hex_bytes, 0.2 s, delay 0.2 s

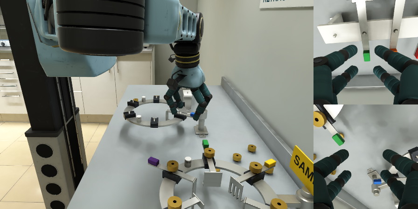R 86 253 561, 8 99 13, -84 0 54, 49, tips 19 -32 131, 19 33 131, -19 32 131, -19 -32 131. L 172 310 1081, 23 97 -5, 14 2 99, 24, tips 18 20 131, 19 -20 131, -19 -20 131, -19 20 131. Base. Camera 452, 0 39 92, 100 0 0

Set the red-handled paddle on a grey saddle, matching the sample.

8008008008008008008FB8008008008008008008008008008008008007E09B08858028087A9C91800800800800800800800800800800800800800800800
